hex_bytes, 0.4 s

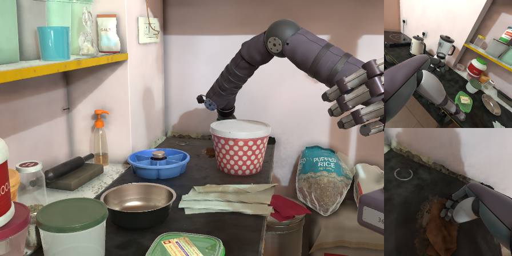R 91 427 1491, -22 97 -9, 38 18 91, 0, tips 16 60 132, 21 38 137, 5 36 135, -11 39 134, -28 45 121. L 205 74 482, -55 54 64, 77 4 63, 114, tips 15 24 137, 21 -109 141, 4 -109 141, -13 -110 136, -28 -111 118. Camera 439, 0 23 97, 100 0 0

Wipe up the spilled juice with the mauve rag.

92675E853800800800FFF8008008008008008008008008008008008008008008008028057FF800800800000800800800800800800800800800800800800800800800
